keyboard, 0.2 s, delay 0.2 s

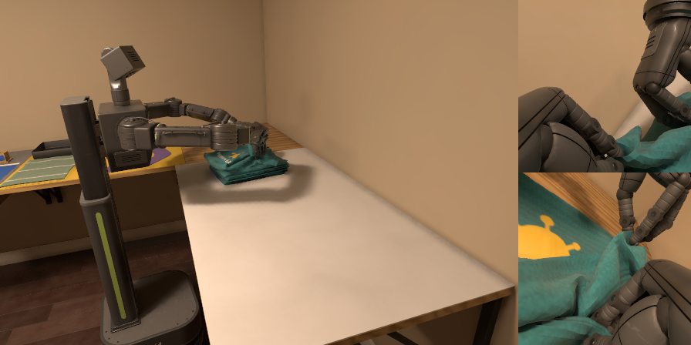R -34 511 1506, -1 98 19, -2 -19 98, 0, tips 13 25 104, 18 37 104, 4 39 106, -10 38 102, -24 40 92. L -56 451 1591, 47 87 -13, -84 49 24, 0, tips 12 -30 103, 18 -38 104, 3 -37 104, -10 -38 103, -23 -40 92. Base. Camera 601, -2 37 93, 100 5 0

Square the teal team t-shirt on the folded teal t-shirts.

R> a1 f1 w2 x1 L> a1 f1 w1
